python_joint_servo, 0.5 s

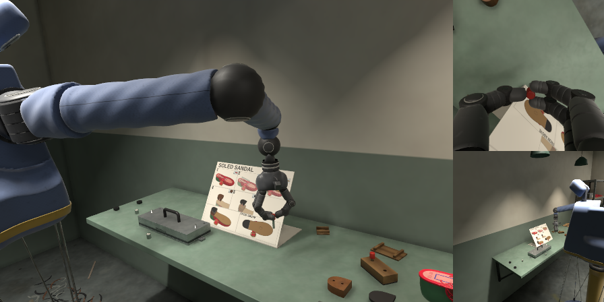R joints 102 74 -115 102 -77 -1 -15, 645 -623 146, 0 -2 -100, -66 75 -2, 3, tips 0 -14 158, 15 11 159, -15 12 160. Torso joints 801. Base. Camera -291 -1168 620, 77 61 -20, 60 -79 -8
arm.servo_j([1.777, 1.293, -1.999, 1.777, -1.341, -0.016, -0.253])
arm.gripper.move(0.003)
arm.move_thumb(0.000, -0.014, 0.158)
arm.move_index(0.015, 0.011, 0.159)
arm.move_middle(-0.015, 0.012, 0.160)
torso.move(0.801)
base.move(0.000, 0.000, 0.000)

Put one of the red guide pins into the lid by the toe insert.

arm.servo_j([1.756, 1.167, -1.992, 1.930, -1.318, -0.040, 0.125])
arm.gripper.move(0.000)
arm.move_thumb(0.000, -0.012, 0.157)
arm.move_index(0.015, 0.010, 0.159)
arm.move_middle(-0.015, 0.009, 0.159)
torso.move(0.803)
